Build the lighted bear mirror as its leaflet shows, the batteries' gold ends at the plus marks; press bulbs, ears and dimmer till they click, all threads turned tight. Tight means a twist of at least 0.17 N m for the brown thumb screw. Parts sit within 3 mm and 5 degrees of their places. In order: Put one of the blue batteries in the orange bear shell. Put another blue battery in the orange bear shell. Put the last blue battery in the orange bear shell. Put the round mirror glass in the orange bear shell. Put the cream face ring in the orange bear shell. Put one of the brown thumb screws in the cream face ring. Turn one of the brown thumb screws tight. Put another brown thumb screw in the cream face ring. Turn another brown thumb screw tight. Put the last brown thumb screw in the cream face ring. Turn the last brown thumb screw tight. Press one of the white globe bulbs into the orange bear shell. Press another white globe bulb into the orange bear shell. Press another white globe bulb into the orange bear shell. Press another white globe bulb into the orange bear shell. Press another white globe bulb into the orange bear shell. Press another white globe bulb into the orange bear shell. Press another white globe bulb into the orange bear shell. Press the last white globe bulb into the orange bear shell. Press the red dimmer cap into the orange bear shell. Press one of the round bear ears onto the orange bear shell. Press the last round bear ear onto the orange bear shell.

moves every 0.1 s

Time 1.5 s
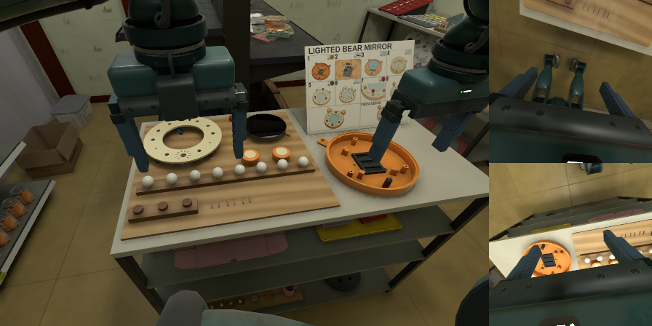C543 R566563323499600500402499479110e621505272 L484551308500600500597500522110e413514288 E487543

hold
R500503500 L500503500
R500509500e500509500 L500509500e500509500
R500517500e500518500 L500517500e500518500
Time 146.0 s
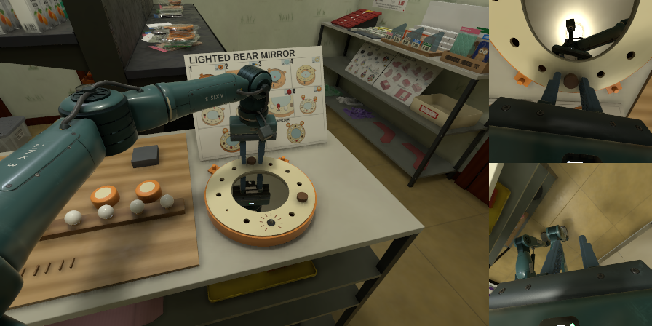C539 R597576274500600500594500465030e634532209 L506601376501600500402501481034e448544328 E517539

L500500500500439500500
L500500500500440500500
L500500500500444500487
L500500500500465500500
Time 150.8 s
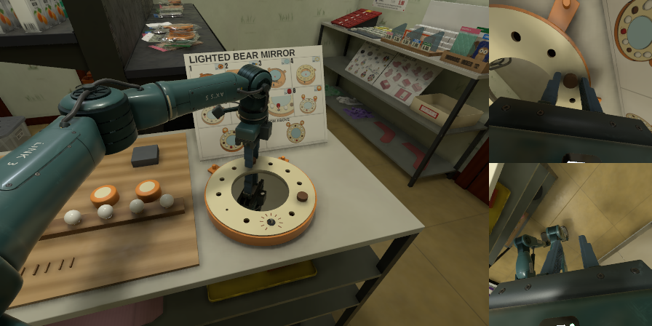C539 R597576274500600500594500465030e634532209 L506600376500600500525500597034e448543328 E517539

L500501500500440500500
L500500500500440499500
L500500500500439499500
L500500500500439500500
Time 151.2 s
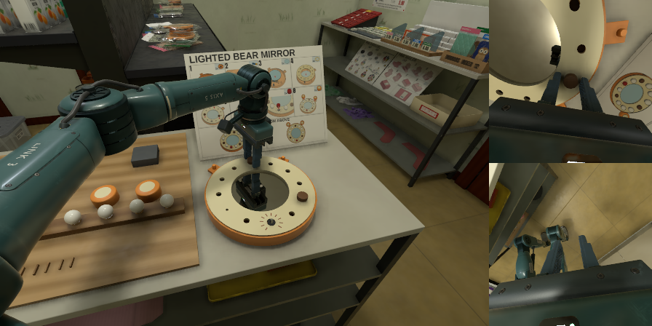C539 R597576274500600500594500465030e634532209 L506601376501600500440501580034e448544328 E517539

L500500500500440500500
L500500500500440500500
L500500500500440500500
L500500500500440500500
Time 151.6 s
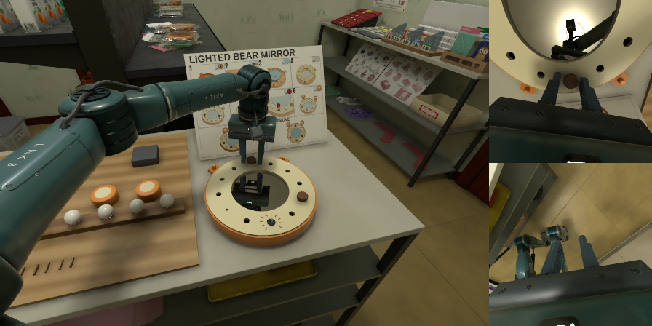C539 R597576274500600500594500465030e634532209 L506601376501600500400501503034e448544328 E517539

L500500500500440500500
L500500500500440500500
L500500500500440500500
L500501500500444500487
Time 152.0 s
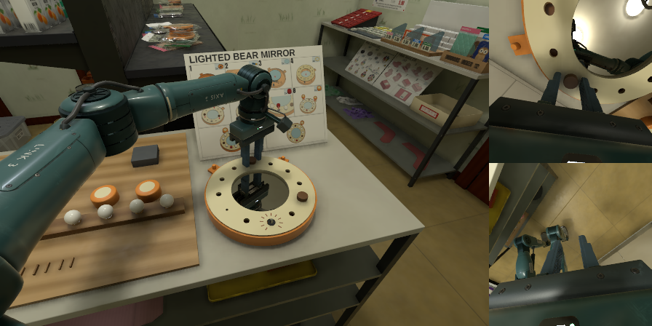C539 R597576274500600500594500465030e634532209 L506601376500600500434500425034e448544328 E517539

L500501500500465500500
L500500500500486500500
hold
L500499500500504500495
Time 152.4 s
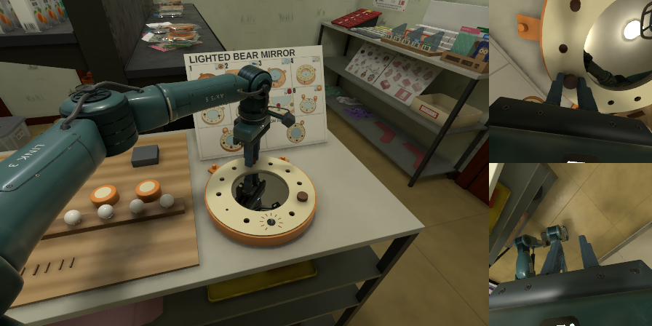C539 R597576274500600500594500465030e634532209 L506601376500600500452500412024e448544328 E517539

L500499500500526500500
L500499500500548500500
L500499500500558500500
L500499500500559500500
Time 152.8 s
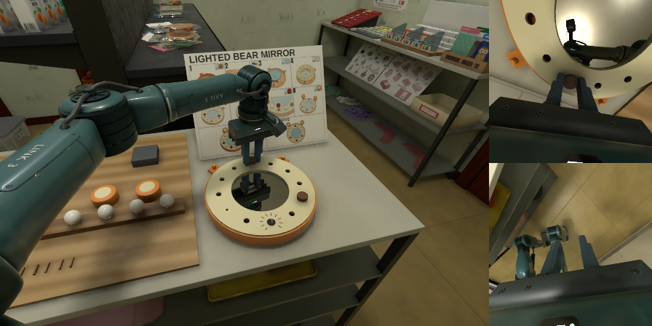C539 R597576274500600500594500465030e634532209 L506601376501600500407501463024e448544328 E517539

L500499500500560500500
L501499500500561500500
L501499500500561501500
L501499500500560501500
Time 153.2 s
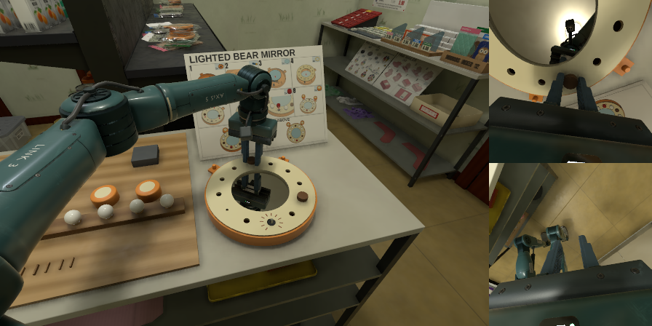C539 R597575274500600500594500465030e634532209 L506601376500600500413500550024e448544328 E517539

L501499500500560500500
L500499500500560500500
L501499500500560500500
L501499500500561500500
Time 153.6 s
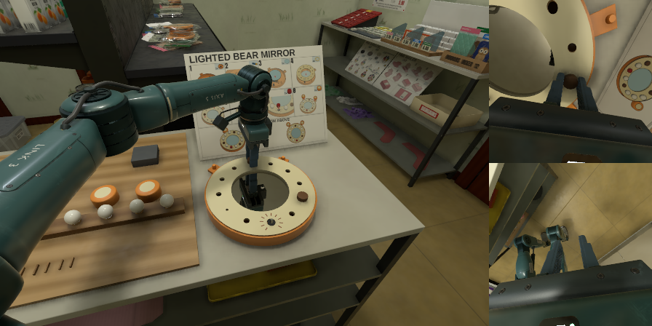C539 R597576274500600500594500465030e634532209 L506601376500600500485500599024e448544328 E517539

L501499500500561500500
L501499500500560500500
L500499500500560500500
L500499500500561500500
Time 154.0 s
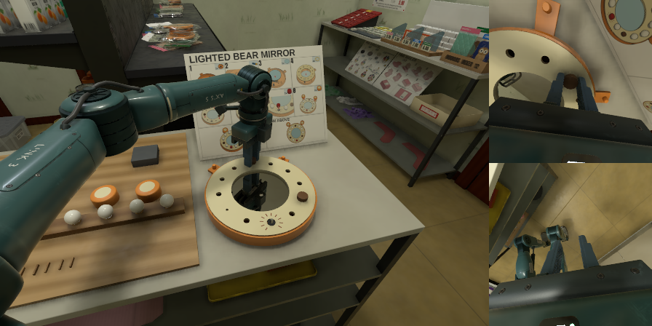C539 R597576274500600500594500465030e634532209 L506601376500600500568500574024e448544328 E517539

L500499500500560500500
L501499500500560500500
L500499500500561500500
L500499500500560500500
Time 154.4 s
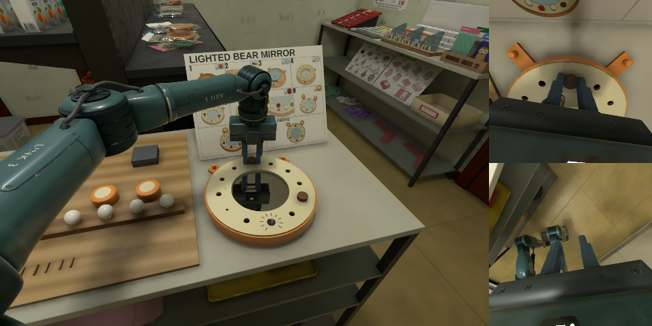C539 R597576274500600500594500465030e634532209 L506601376501600500600499493024e448544328 E517539

L500499500500560501500
L500499500500557501500
L500499500500536500500
L500499500500513500500
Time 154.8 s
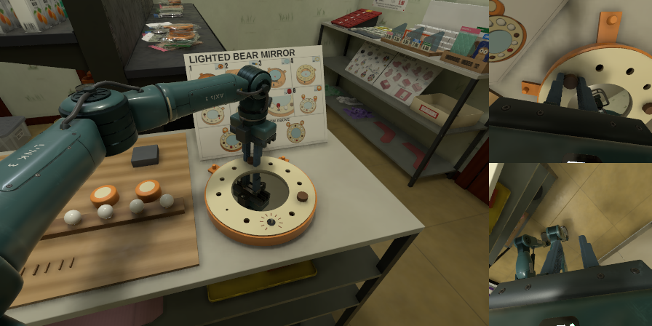C539 R597576274500600500594500465030e634532209 L506601376501600500575499434024e448544328 E517539

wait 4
L500498500
hold
hold
L500498500500500500510
hold
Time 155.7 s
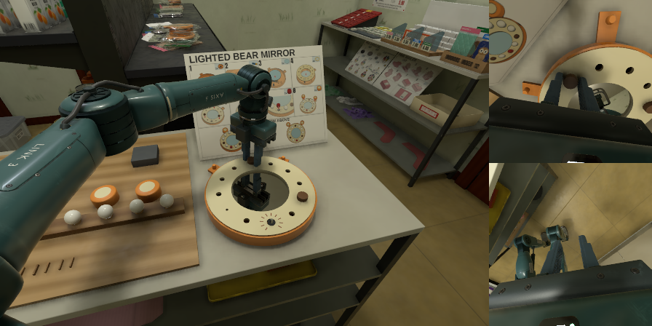C539 R597576274500600500594500465030e634532209 L506600376501600500575499434032e448544328 E517539

hold
hold
L500501500500487500500e500496500
L500501499500463500500
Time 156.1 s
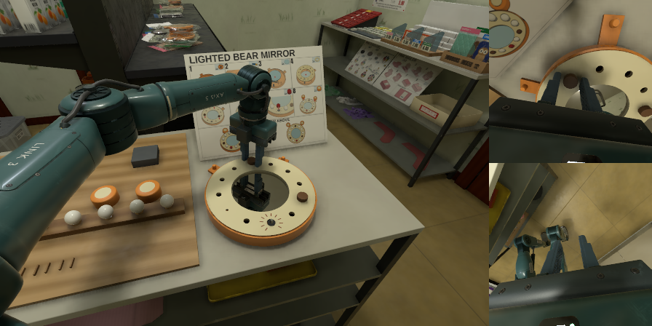C539 R597576274500600500594500465030e634532209 L506601376501600500584500446034e448544328 E517539

L500500500500446500500
L500501500500440500500
L500500500500440500500
L500500500500440500500
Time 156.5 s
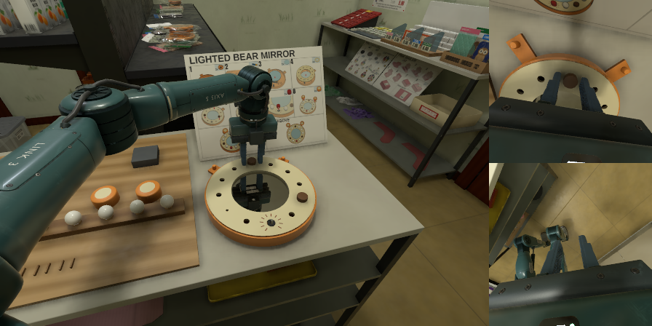C539 R597576274500600500594500465030e634532209 L506601376500600500595500530034e448543328 E517539

L500500500500440500500
L500500500500440499500
L500500500500440499500
L500500500500439500500
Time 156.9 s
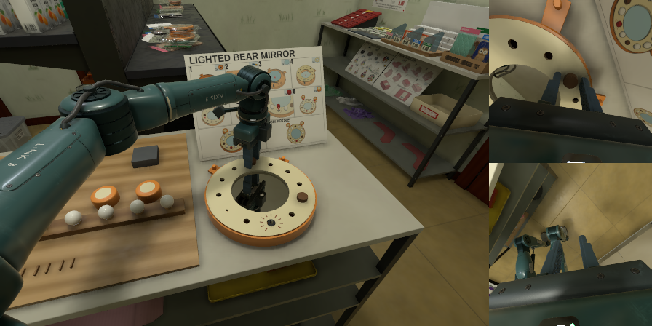C539 R597576274500600500594500465030e634532209 L506601376501600500536500593034e448544328 E517539

L500500500500439500500
L500500500500440500500
L500500500500439500500
L500500500500439500500
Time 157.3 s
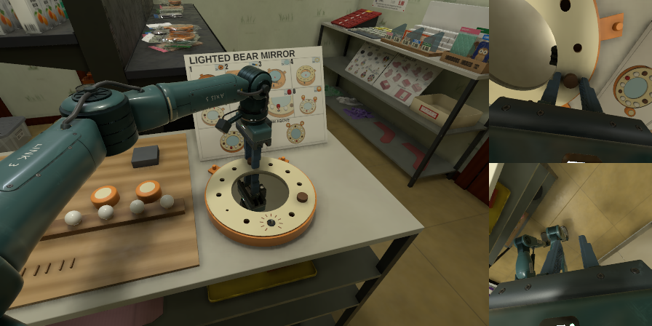C539 R597576274500600500594500465030e634532209 L506601376500600500449500586034e448544328 E517539

L500500500500440500500
L500500500500440500500
L500500500500440500500
L500500500500440500500
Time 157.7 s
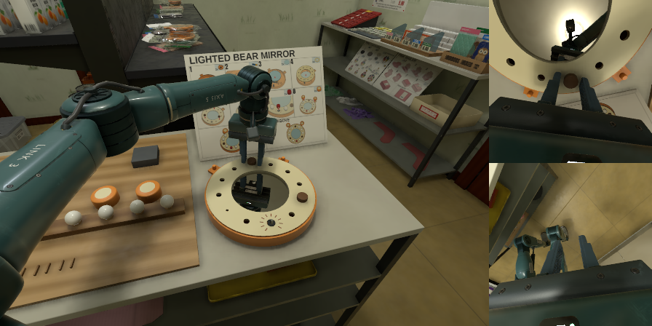C539 R597576274500600500594500465030e634532209 L506601376501600500401501514034e448544328 E517539

L500500500500440500500
L500500500500440500500
L500501500500440500500
L500501500500440500500
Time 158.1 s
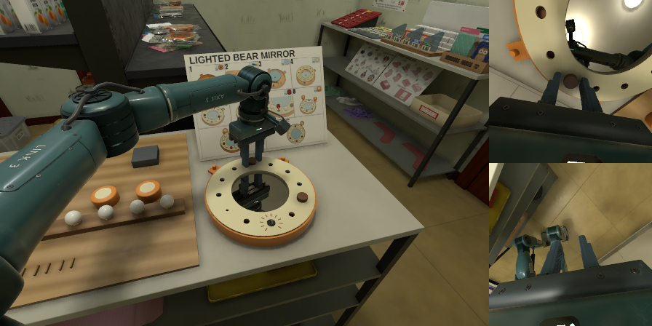C539 R597576274500600500594500465030e634532209 L506601376500600500427500432034e448544328 E517539

L500500500500453500486
L500500500500477500500
hold
L500500500
L500500500500500500493
hold
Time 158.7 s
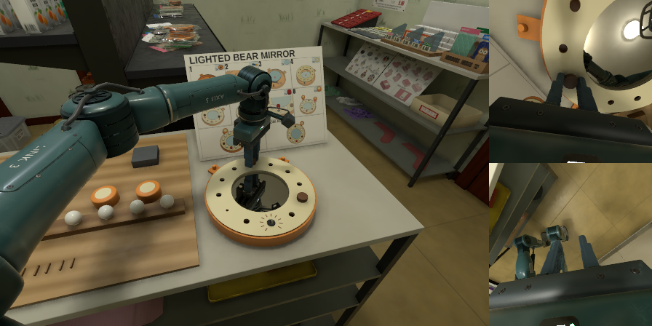C539 R597576274500600500594500465030e634532209 L506601376500600500452500412024e448545328 E517539

L500500500500513500500
L500500500500535500500
L500500500500551500500
L500501500500556500500
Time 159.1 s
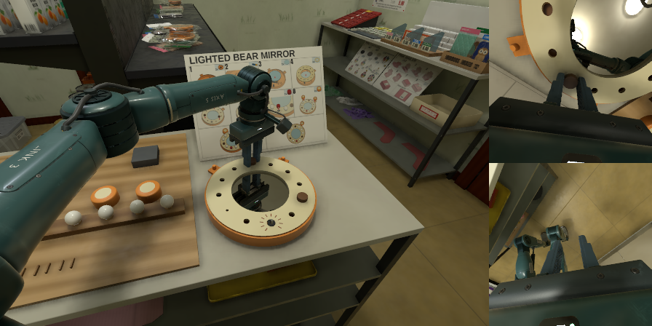C539 R597576274500600500594500465030e634532209 L506601376500600500419500441024e448545328 E517539

L500501500500556500500
L500501500500557500500
L500501500500557500500
L500501500500557500500
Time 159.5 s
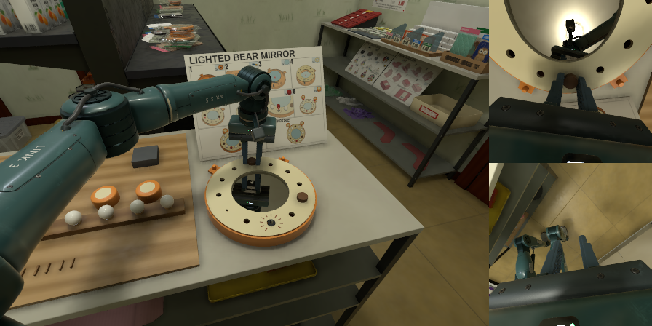C539 R597576274500600500594500465030e634532209 L506601376501600500402501521024e448545328 E517539

L500502500500557500500
L500502500500556500500
L500502500500557500500
L500502500500557500500
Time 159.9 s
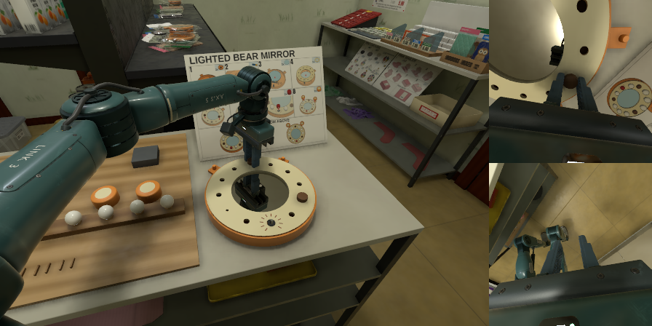C539 R597576274500600500594500465030e634532209 L506601376501600500451501587024e448545328 E517539

L500502500500557500500
L500502500500557500500
L500503500501557500500
L500503500501557500500
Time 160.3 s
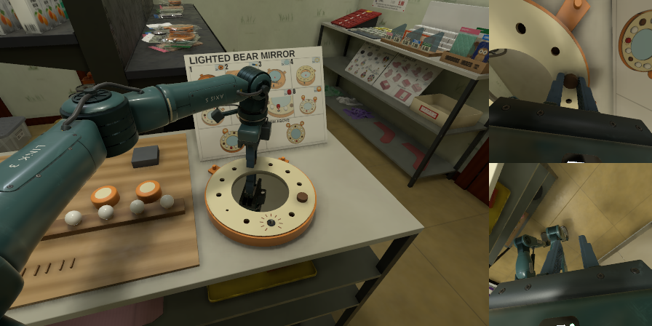C539 R597576274500600500594500465030e634532209 L506601376501600500533500595024e448544328 E517539

L500503500500556501500
L500503500500557501500
L500503500500557500500
L500503500500557500500
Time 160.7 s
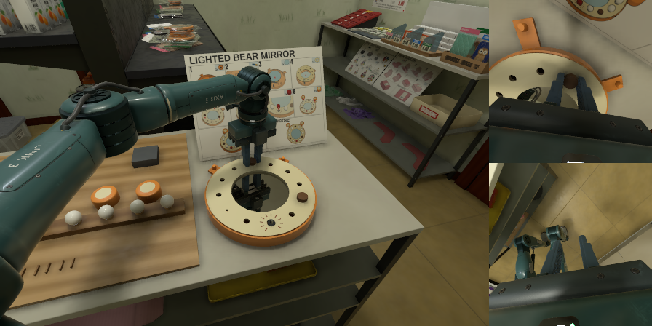C539 R597576274500600500594500465030e634532209 L506601376501600500592499539024e448544328 E517539

L500504500500557501500
L500504500500556501500
L500504500500544501500
L500504500500522500504
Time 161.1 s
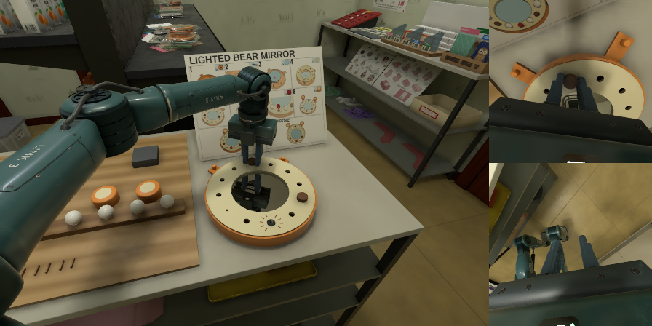C539 R597576274500600500594500465030e634532209 L506601376501600500594500465024e448544328 E517539

L500503500500507500500
hold
hold
hold
hold
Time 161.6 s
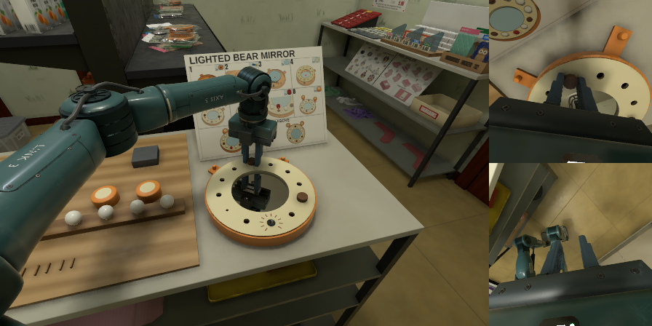C539 R597576274500600500594500465030e634532209 L506602376501600501591500459024e448544328 E517539

L500503500499517500500
L500503500499531501500
L500503499500523501500
hold
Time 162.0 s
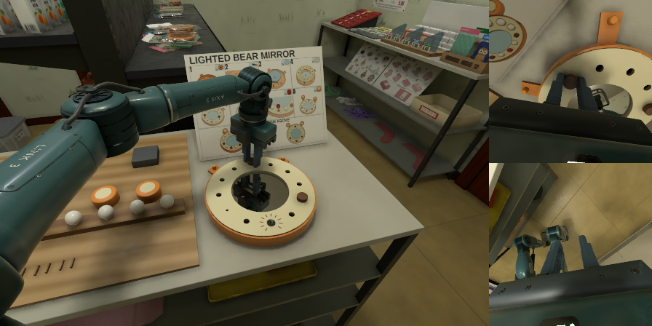C539 R597576274500600500594500465030e634532209 L506602376500600500576500435024e448544328 E517539

L500503500500502500500
hold
hold
L500503500500500500512
hold
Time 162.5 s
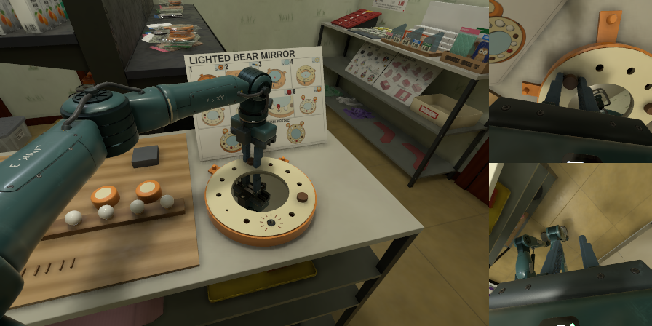C539 R597576274500600500594500465030e634532209 L506602376500600500575500434030e448544328 E517539

L500502500
hold
L502500498
L502493499
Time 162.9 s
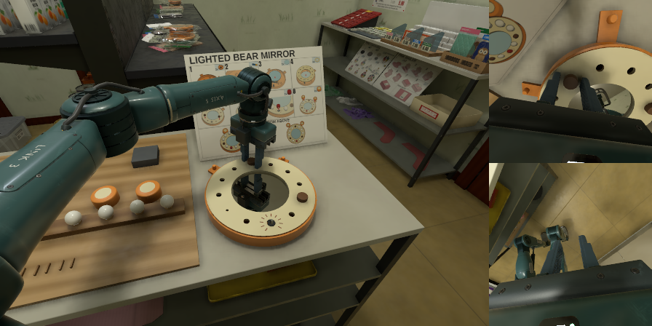C539 R597576274500600500594500465030e634532209 L506602376500600500575500434036e448544328 E517539

L498485498500498500500
L483482491500491499500
Re500500500 L465485481500483499503e453489496
L452491474500473500500
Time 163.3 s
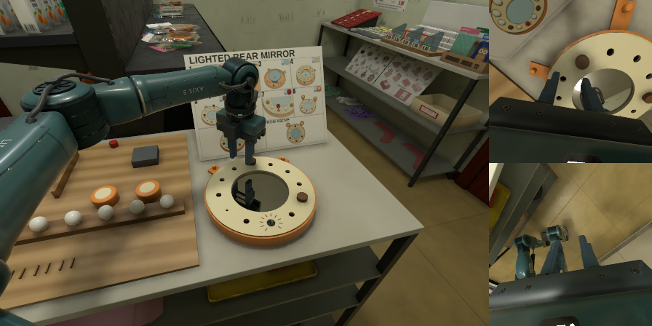C539 R597576274500600500594500465030e634532209 L496595371501600501585500448039e438541327 E517539

L447497470499466500500
L445500469499462500500
L443500469499460500500
L444499469499458500500
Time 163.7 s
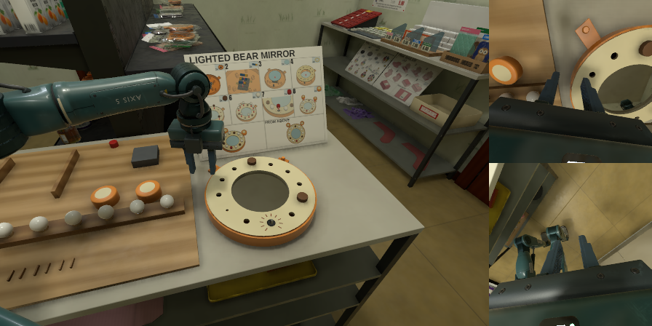C539 R597576274500600500594500465030e634532209 L472594358500600501600500502039e412540319 E517539

L443499468499456500500
L444500469499455500500
L443500469499453500500
L444500469498453500500
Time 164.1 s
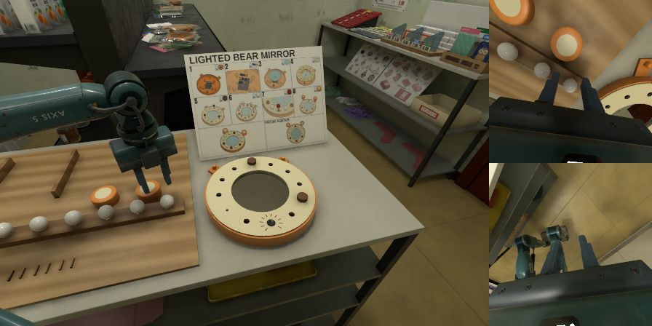C539 R597576274500600500594500465030e634532209 L448594345500600501577499564039e390541302 E517539

L443500468499452500500
L444500469499453500500
L445500470499453500500
L446500470499453500500
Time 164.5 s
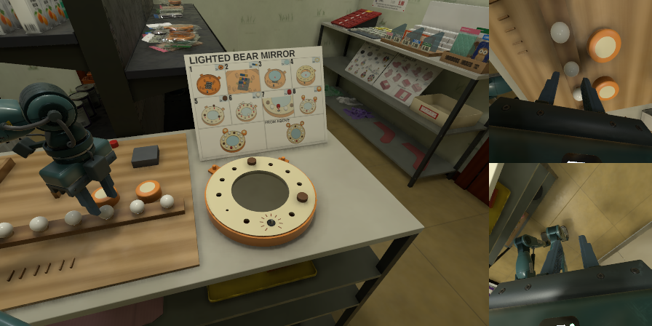C539 R597576274500600500594500465030e634532209 L424594332501600500517499599039e375541278 E517539

L444499470499452500500e482501439
L444499470499453500500e489503440
Re501502500 L445500471499454500500e495503443
L445500471499455500500e499502446
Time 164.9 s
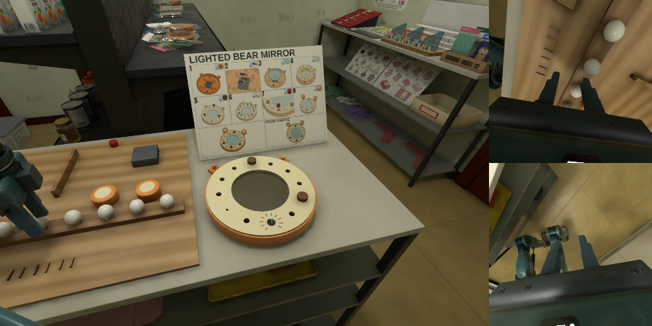C539 R597576274500600500594500465030e634533210 L400594318501600500449501586039e370542252 E517539

Re500496498 L445500471500456501500e502501450
L444500470499456501500e505500454
L445499471499458500500e507499461
L444500470500459500500e509501466
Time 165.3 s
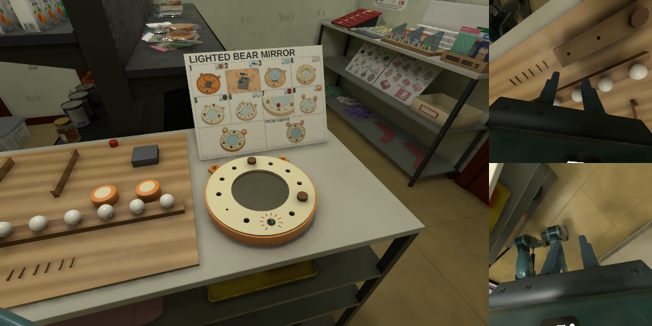C539 R597575274500600500594500465030e634531209 L376593305502600501407501537039e372541232 E517539

L444500471500461501500e509501470
L445501471499464501500e507500479
L449503473499468501500e506500484
L461509479500476501500e504502490
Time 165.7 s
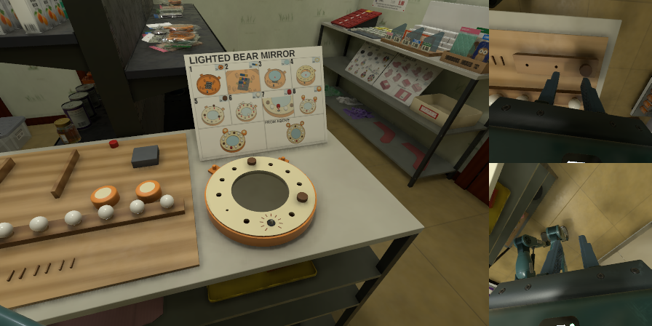C539 R597576274500600500594500465030e634532209 L353595293501600501401501487039e376542222 E517539

L475513486500485500500e503503493
L488510494
L496504498500499501500
L500501500500500501500
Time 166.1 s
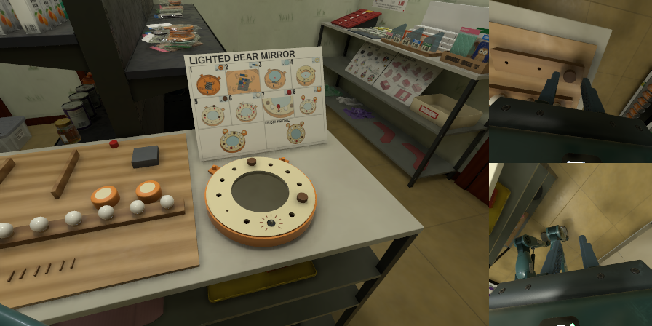C539 R597576274500600500594500465030e634532209 L349599290501600501402501478039e376543220 E517539

hold
L500501501
L500505501
L501511501500501500500
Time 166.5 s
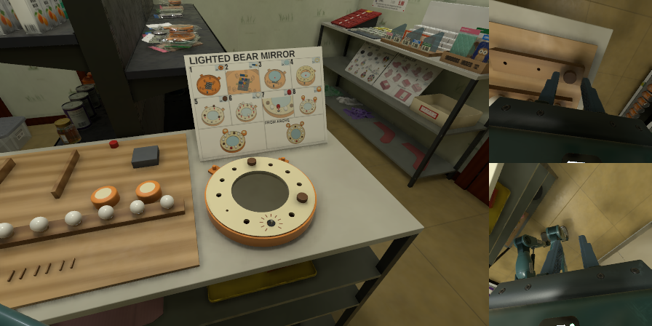C539 R597576274500600500594500465030e634532209 L349600291501600501402501478039e376543220 E517539

L501512501
L500510501
L500506500
hold
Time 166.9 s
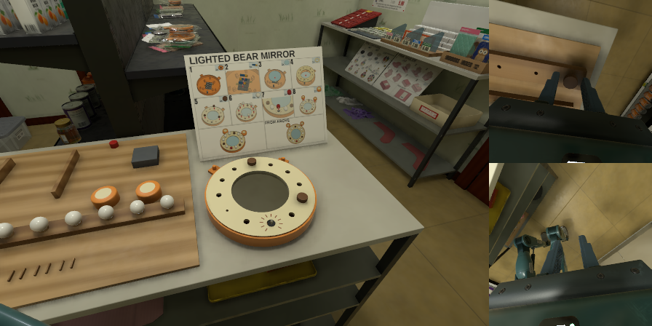C539 R597576274500600500594500465030e634532209 L349604291501600501402501479039e376544221 E517539

hold
L500500500500500500492
hold
L500500500500500500492
L500500500500500500492
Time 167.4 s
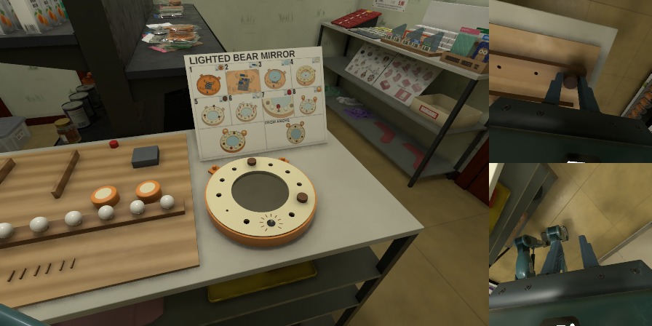C539 R597576274500600500594500465030e634532209 L349604291501600501402501479027e376544221 E517539

L500500500500500500492
L500500500500500500492
hold
L500500500500500500492
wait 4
L500501500
hold
hold
L500482501e500497499
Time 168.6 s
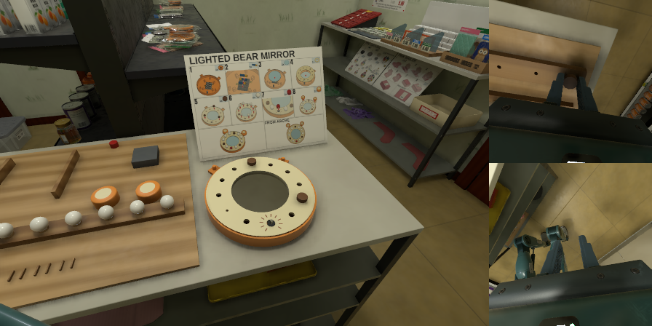C539 R597576274500600500594500465030e634532209 L349604291501600501402501479023e376544221 E517539

L503466503e499495502
L517467510500497500500
L533478518500495500500
L546490524499492500500
